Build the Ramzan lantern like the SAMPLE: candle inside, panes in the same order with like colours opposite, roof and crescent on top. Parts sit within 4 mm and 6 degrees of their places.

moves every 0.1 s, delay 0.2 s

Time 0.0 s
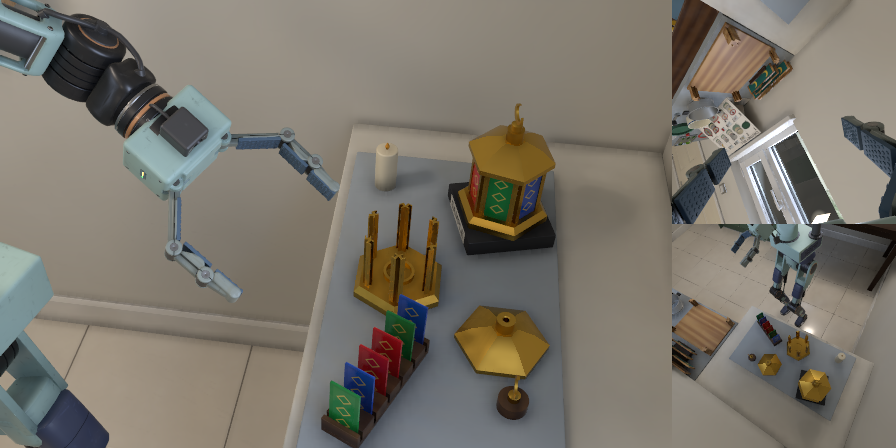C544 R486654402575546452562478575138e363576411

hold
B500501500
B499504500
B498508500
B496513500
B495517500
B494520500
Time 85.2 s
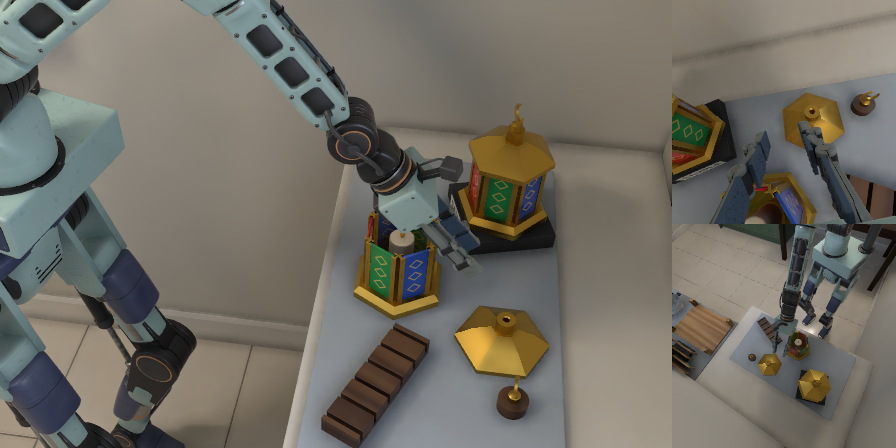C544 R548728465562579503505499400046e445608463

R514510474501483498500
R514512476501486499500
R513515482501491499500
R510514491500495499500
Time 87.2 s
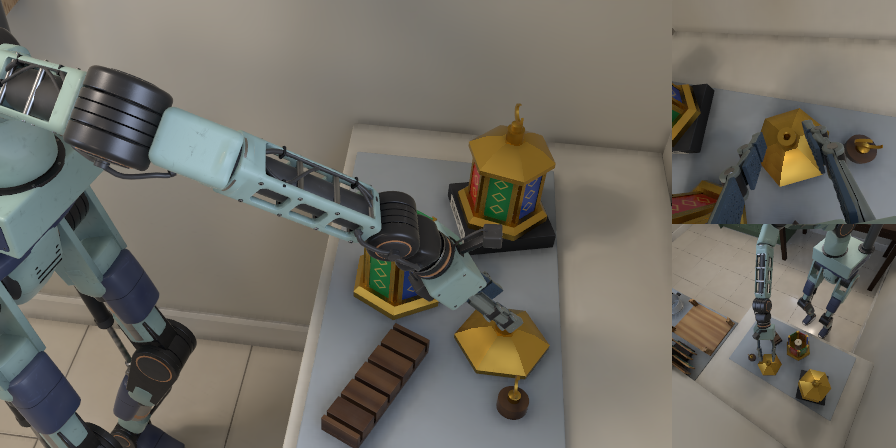C544 R558741452560577520533500406052e442638429

R505514501
R503508501
R502504500
hold
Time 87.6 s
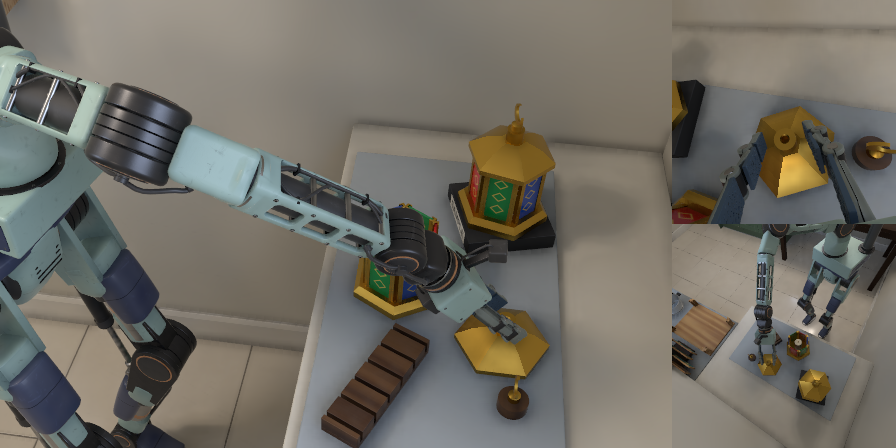C544 R560747453560577520532500405052e445643430

hold
R500500500500500500465
hold
hold
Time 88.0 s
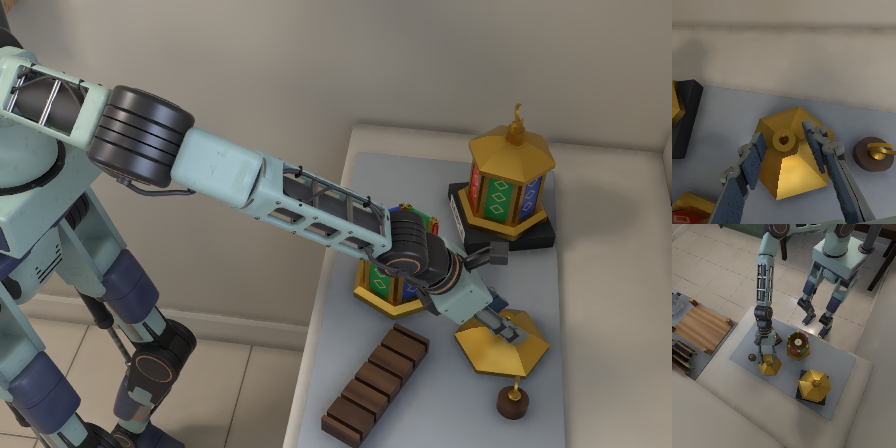C544 R560748453560577520532500405052e446643430

hold
hold
hold
hold
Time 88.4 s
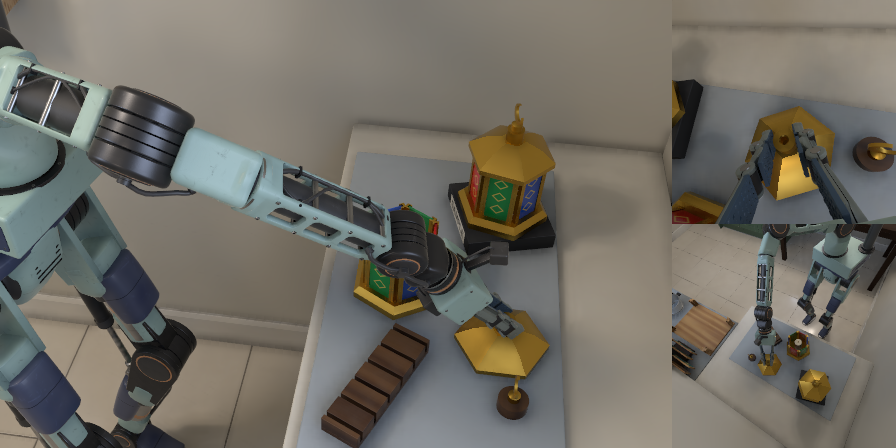C544 R561748453560577520532500405026e446643430

hold
R500488500
R499475501500501500500
R497460503500505500500
R493453506500508500500
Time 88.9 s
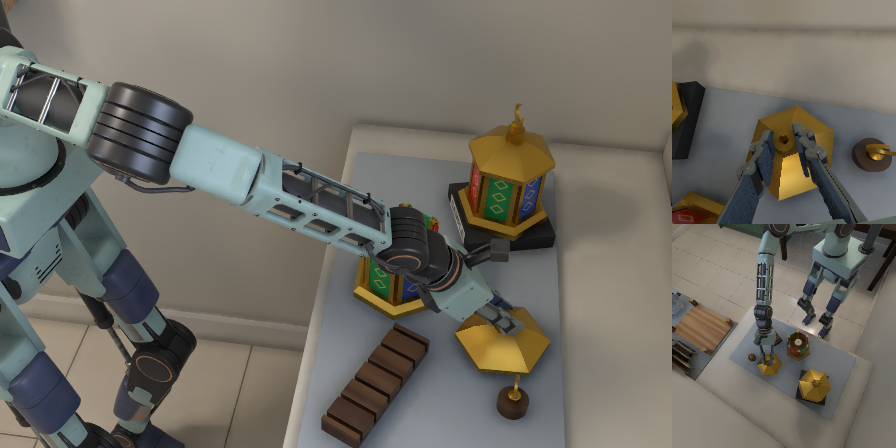C544 R560742453560577519531500405026e445639431

R487449511500511500500
R480453516500513501500
R473461523500514501500
R467470527500513501500
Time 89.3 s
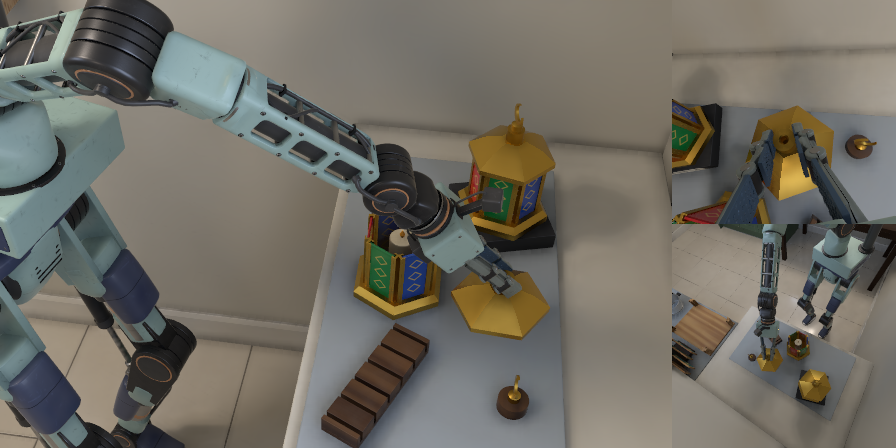C544 R555722458563577510516500401025e441614445

R465480528500512500500
R466487528500512500500
R467492527500512501500
R468493526500511501500
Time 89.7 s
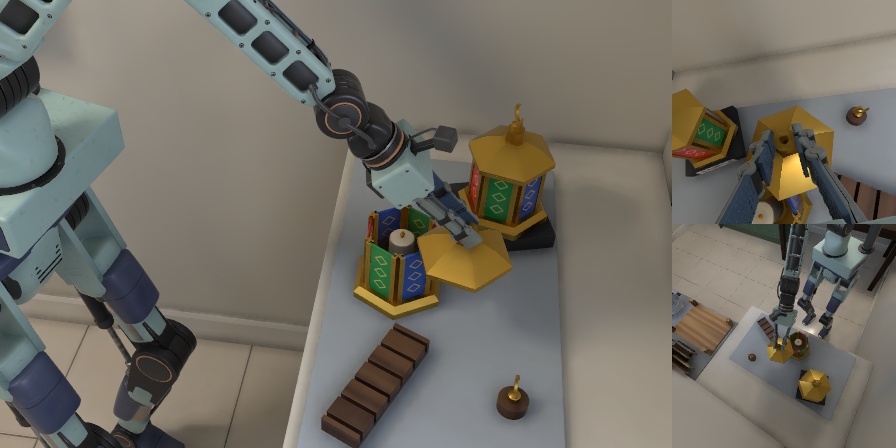C544 R540712470564577498497500400025e434595474

R469494524499509501500
R472498523499507501500
R475503521500505500500
R485508513
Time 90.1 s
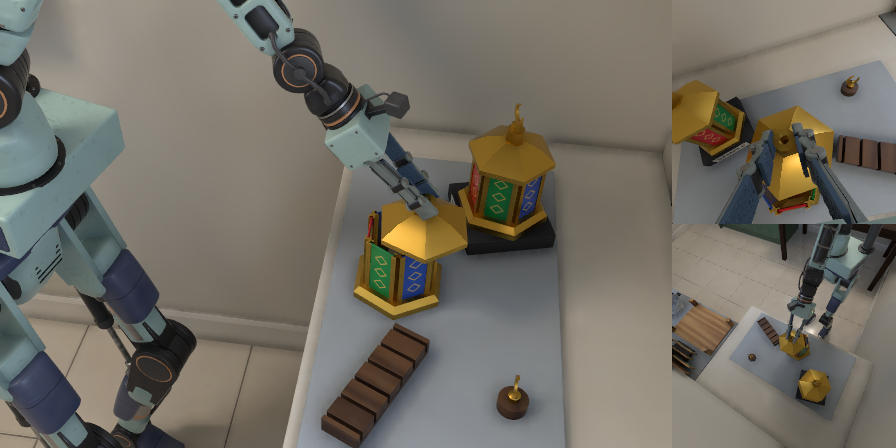C544 R525709482563577489482500402025e426588497

R495509504e503503505
R499507501e504503499
R499504500e503502499
Re502501500
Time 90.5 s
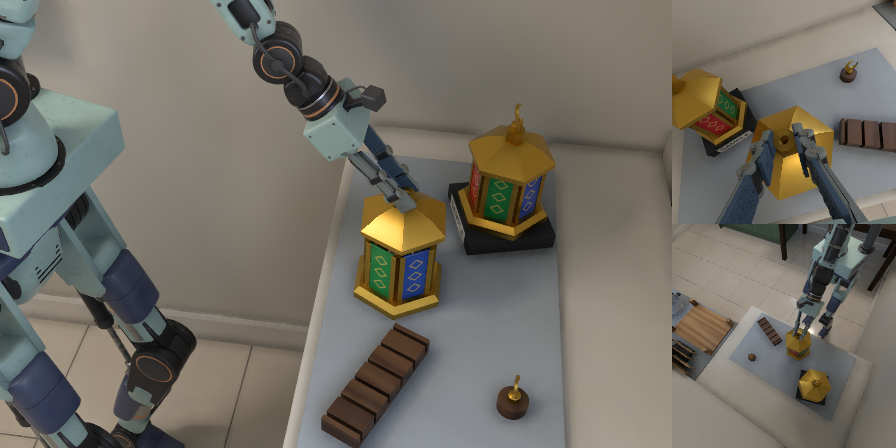C544 R523712484563577488481500402025e426589503

hold
R500500500
hold
R500500500
R500503500500502500500
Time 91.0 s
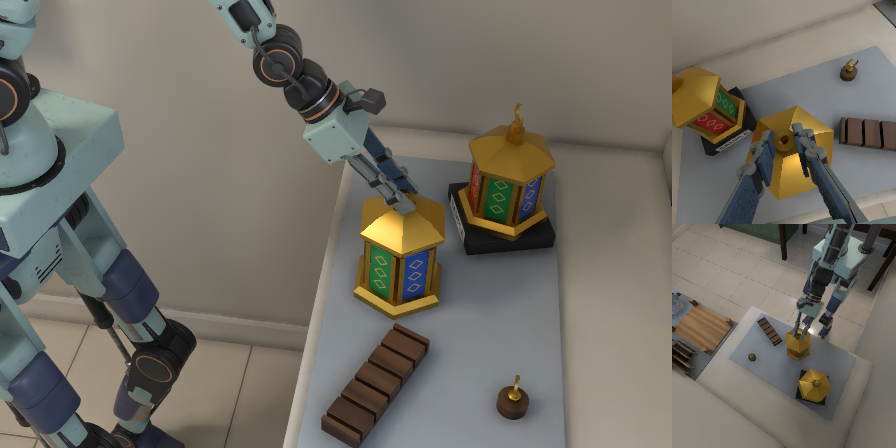C544 R523713484563577488481500402025e426589503

R500506501499504500500
R500507501499504500500
R500506500500503500500
R500505499
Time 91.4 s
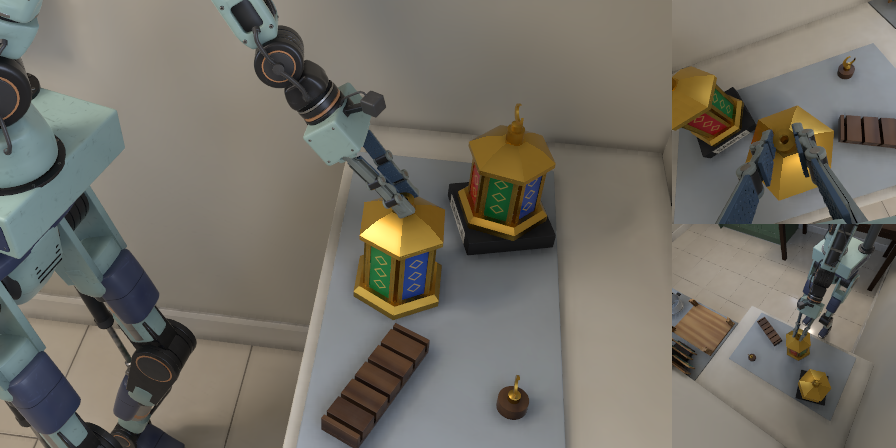C544 R523715484562577485477499403025e428591507

R500505500
R500504501
R500503500
R500502500
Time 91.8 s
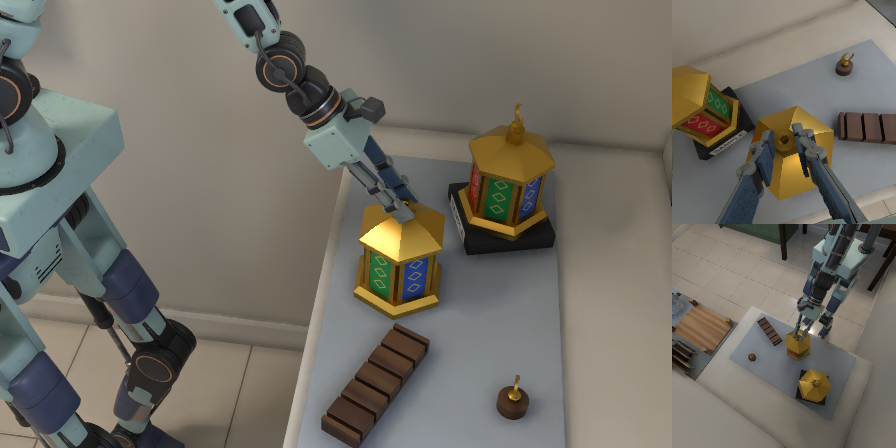C544 R523717484562577485476500403025e429592508

hold
hold
R500501500500500501518
hold
R500501500500500500500
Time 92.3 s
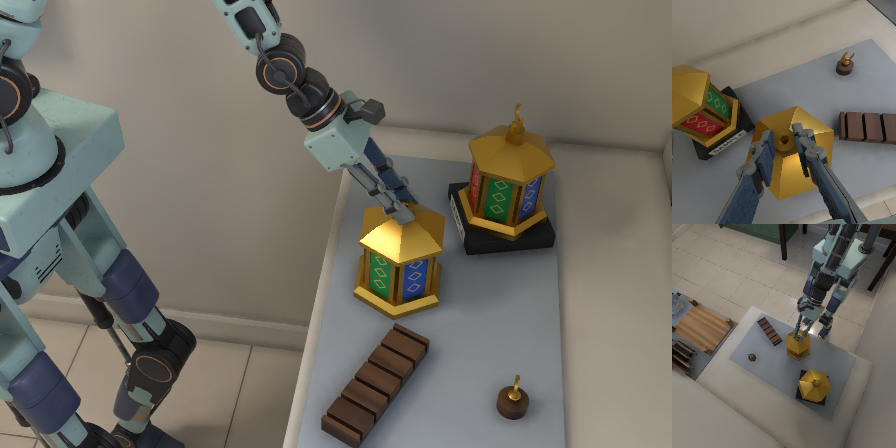C544 R523718484562577485476500403026e430593508

hold
hold
hold
R500495500
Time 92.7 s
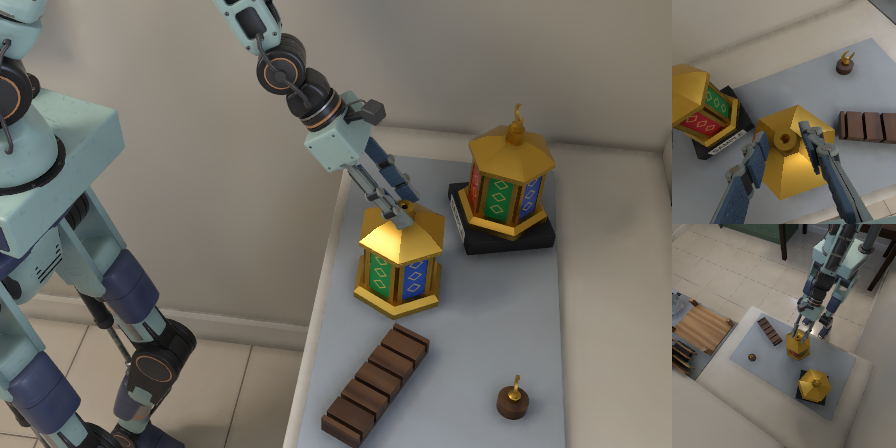C544 R523718484562577485476500403044e430593508

R500487500
R502479495
R508476485
R514483473500499500503
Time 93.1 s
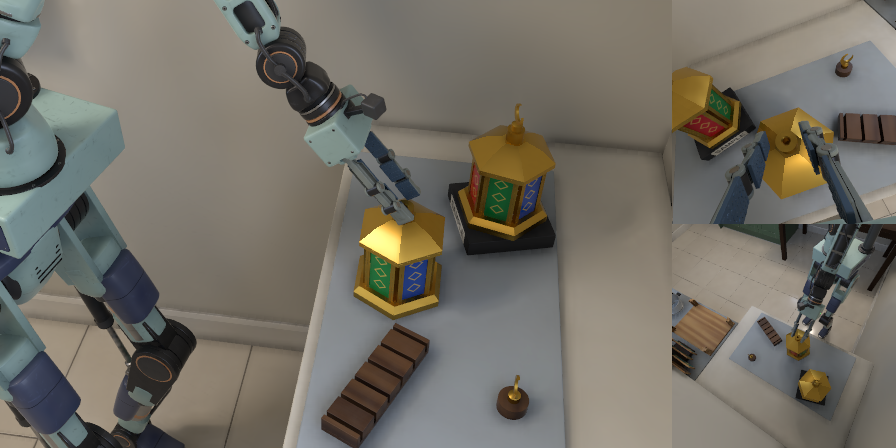C544 R524711483562577485476500403044e427590507

R519501463500498500500
R522515458500498500505
R523520457500497500500
R522520457500497500500
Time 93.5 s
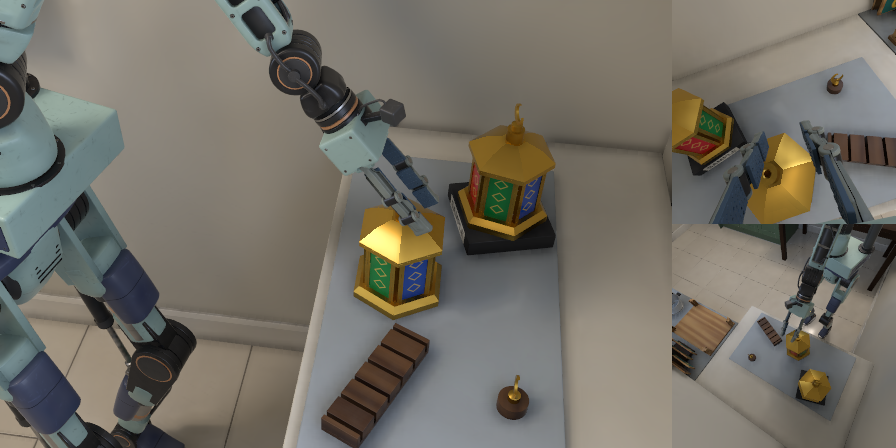C544 R531712468562578486478499402049e432591491

R522520456500497500500
R522521457500498500505
R522521457500498499500
R522521458500497499500
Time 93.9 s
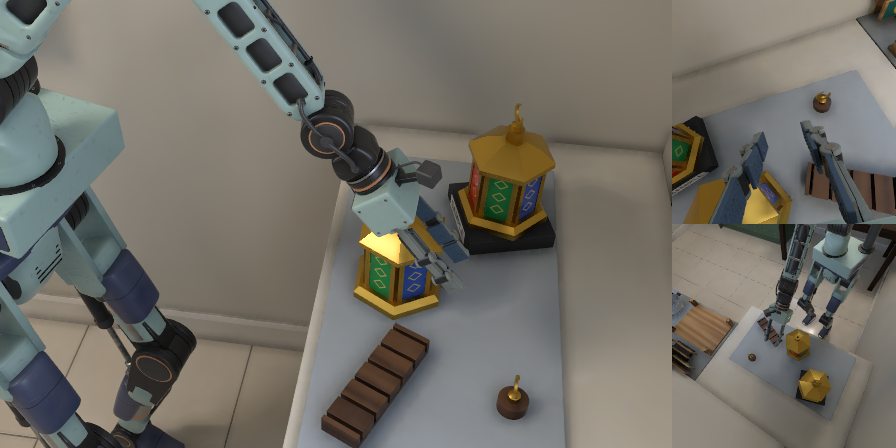C544 R541721449561578488482499402053e441601470

R522521456500497500500
R521521461
R518521470
R513518483500499499503
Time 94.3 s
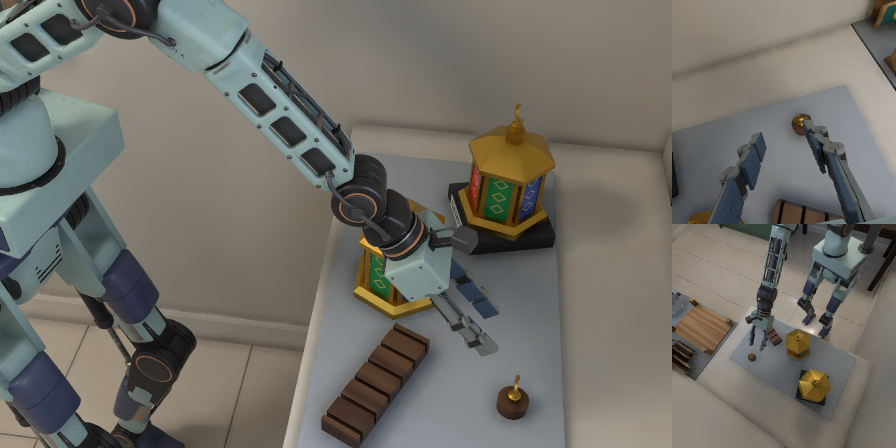C544 R551730430561578490485499401054e444615450

R508513493
R504508498
R502504501
hold
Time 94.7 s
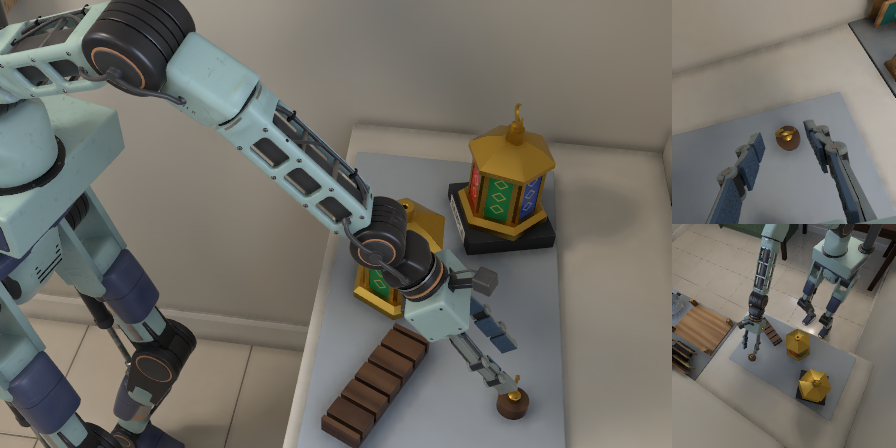C544 R555736426562578491486499401057e447623444

R500501500
hold
hold
R503509500
R507518500
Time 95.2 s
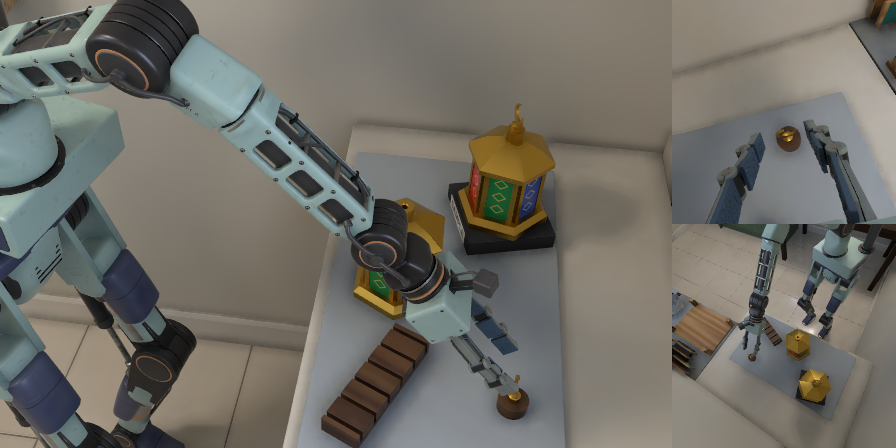C544 R555737426562578490486499401057e447623445

R510524499500500499500
R511523499
R508517499
R505509499
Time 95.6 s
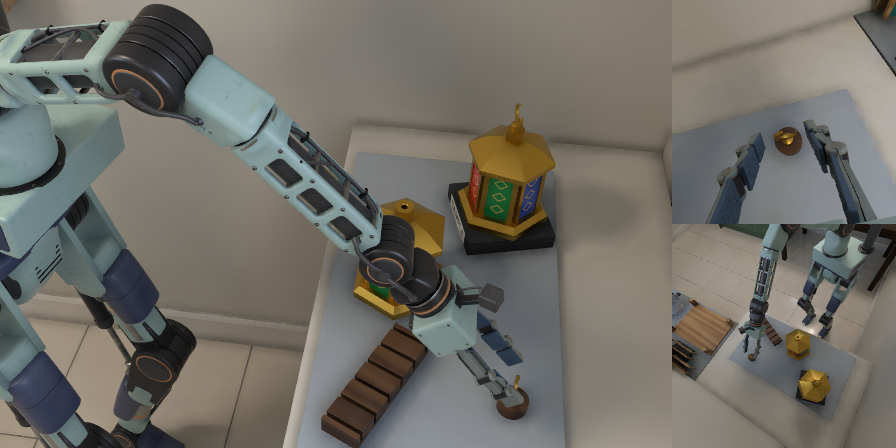C544 R559747425563577491486499401057e451632444

R502504499
hold
R500501500
hold
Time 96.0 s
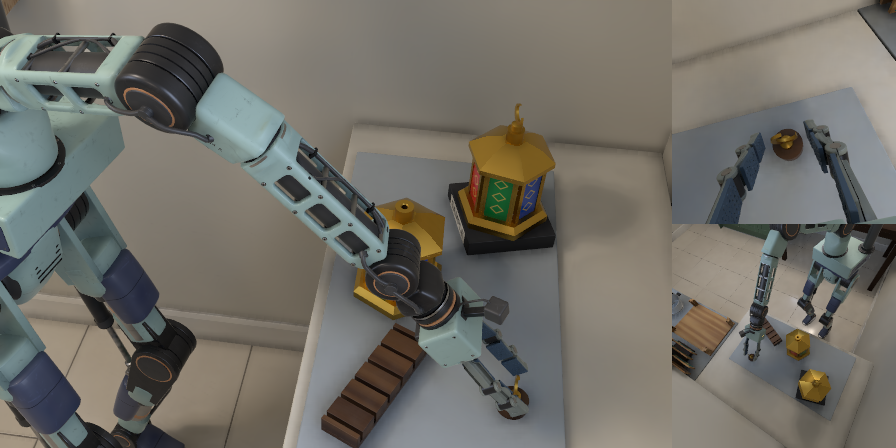C544 R560749425563577490486499401057e453634444

R500500500500500500469
hold
hold
hold
hold
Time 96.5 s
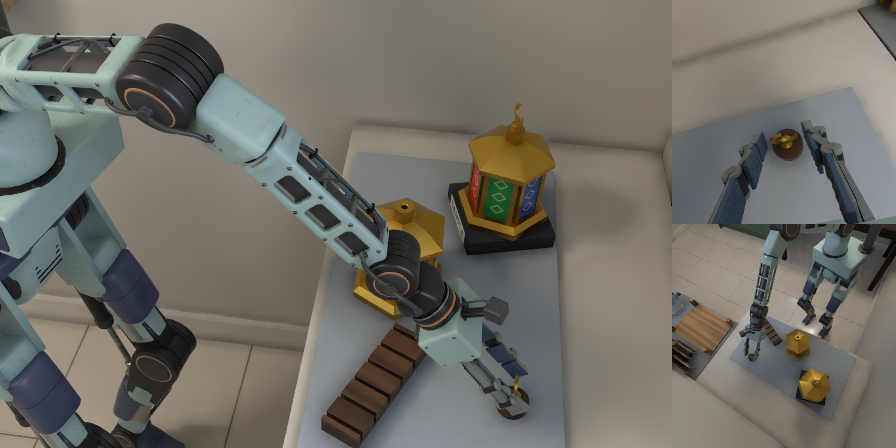C544 R560749425563577490486499401033e453635444

hold
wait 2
R500491500
R500481501
R495472508
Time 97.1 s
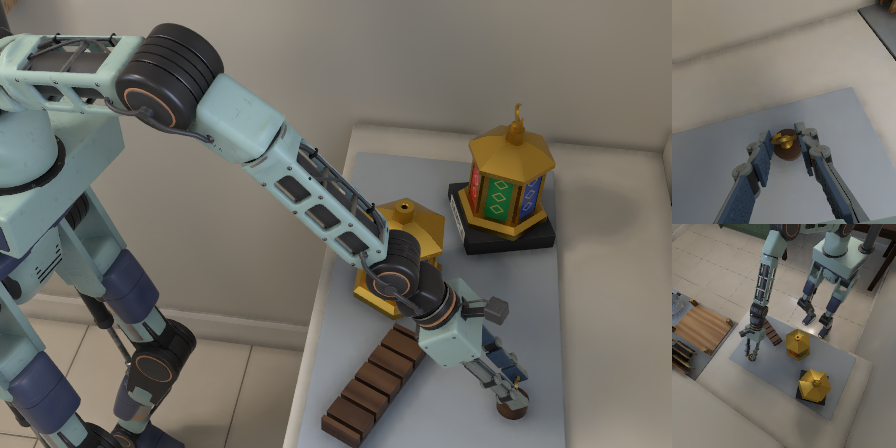C544 R560749425563577490486499401032e452634444

R490469516
R483469526
R478472534
R476474537
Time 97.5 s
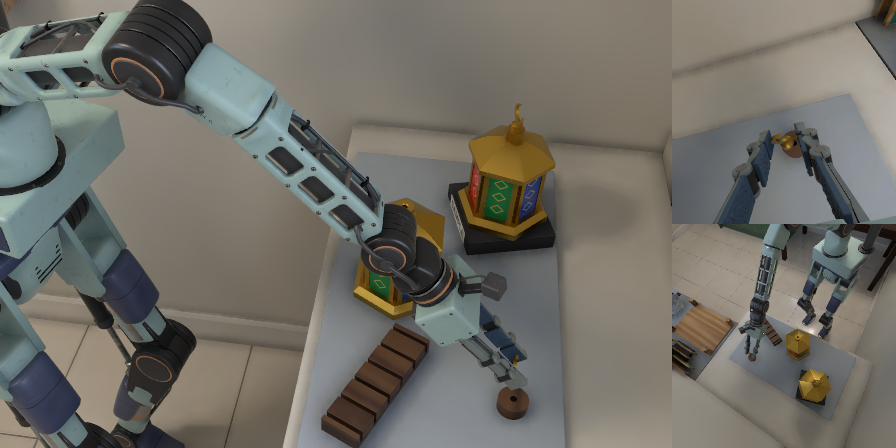C544 R557736430563577490486499401032e448620450

R475473539
R475473539
R476475538
R476474539
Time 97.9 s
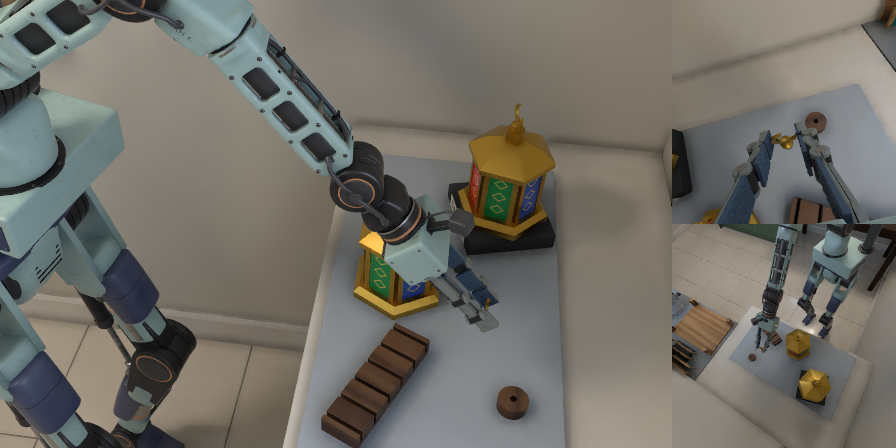C544 R546724446564577490486499401032e442604465

R476474538
R476474538
R476475538
R476474538
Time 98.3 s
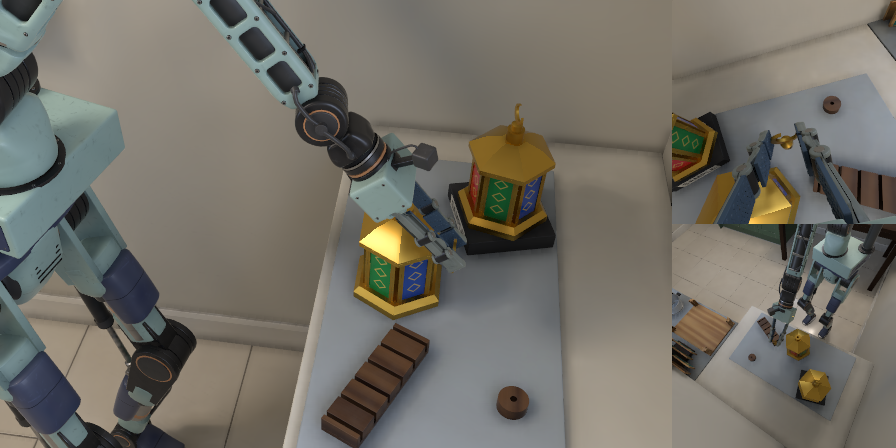C544 R534711465564577491486499401032e432592481

R477475537
R480484532
R485494523
R493502513
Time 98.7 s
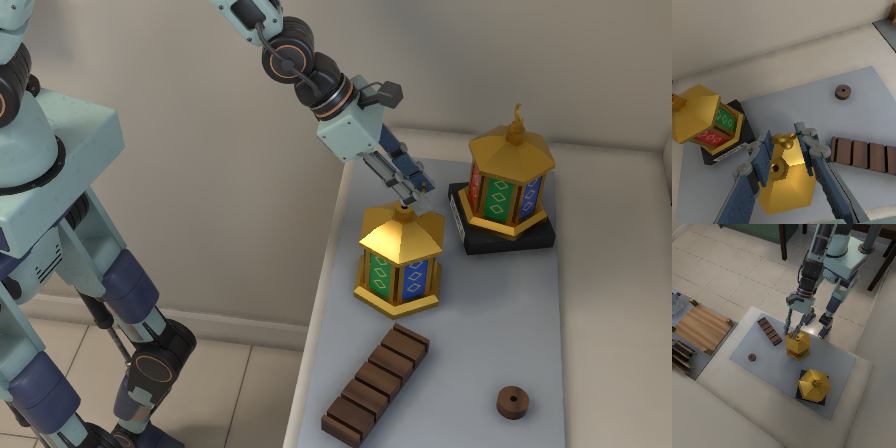C544 R525701479563577491486500401032e419584495

R498506505
R500506501500499501500
R500503500
hold
